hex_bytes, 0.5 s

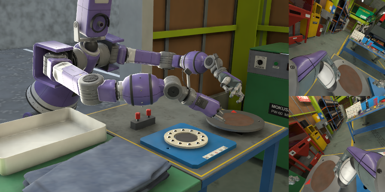R 287 414 1158, 53 54 66, 71 15 -69, 0, tips 21 44 81, 17 48 125, 6 44 74, -12 80 121. L 385 410 1340, -27 54 -80, -96 -13 23, 0, tips 22 -44 80, 18 -46 124, 6 -44 75, -12 -80 121. Base. Camera 505, 0 30 96, 100 -1 0

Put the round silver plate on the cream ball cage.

7758228647FF81A819FFF80080080080080080080080080080080080075F7DC8548128377B7FFF800800800800800800800800800800800800800800800
